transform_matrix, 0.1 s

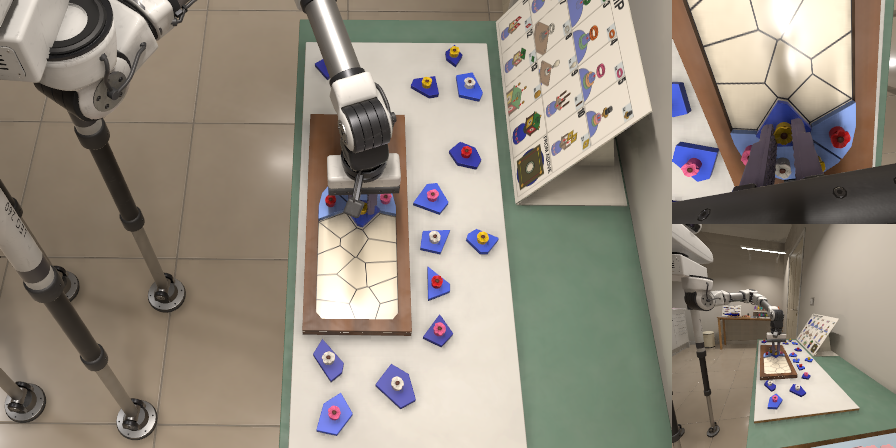R 636 2 53, 0 1 -100, -99 -14 0, 16. Base. Camera 680 -727 1246, -6 50 -86, 99 11 0
matrix: 0.145 -0.989 0.002 0.636 -0.989 -0.145 0.011 0.002 -0.011 -0.003 -1.000 0.053; gripper: 0.016
base: 0.000 0.000 0.000

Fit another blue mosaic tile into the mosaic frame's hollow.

matrix: 0.142 -0.990 -0.001 0.636 -0.990 -0.142 0.010 0.002 -0.010 -0.001 -1.000 0.049; gripper: 0.000
